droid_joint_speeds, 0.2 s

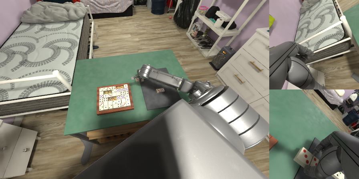R joints 11 49 -28 99 17 -64 59, 499 -356 797, -1 0 -100, 91 -42 0, 14, tips 13 21 104, 13 58 105, 6 37 54, -8 34 49, -18 33 44. L joints -55 89 75 125 80 -76 36, 434 364 1135, 0 0 -100, -100 0 0, 81, tips 13 10 103, 18 -89 104, 3 -90 105, -11 -90 102, -24 -88 86. Torso joints 760. Base. Head -35 57. Camera 110 -40 1417, 45 -31 -84, -57 -82 0

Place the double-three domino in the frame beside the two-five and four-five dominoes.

[0.32, -0.53, -0.24, -0.08, -0.34, -0.34, 0.05, 1.00, 0.000, 0.000, 0.000, 0.000, 0.000, 0.000, 0.000, 0.000, 0.000, 0.000, 0.000, 0.000, -0.001, 0.003, -0.005, 0.00, 0.00, 0.00, 0.01, 0.00, -0.01, 0.00, 0.00, 0.000, 0.000, 0.000, 0.000, 0.000, 0.000, 0.000, 0.000, 0.000, 0.000, 0.000, 0.000, 0.000, 0.000, 0.000, 0.000, 0.000, 0.000, 0.00, 0.00, 0.00]
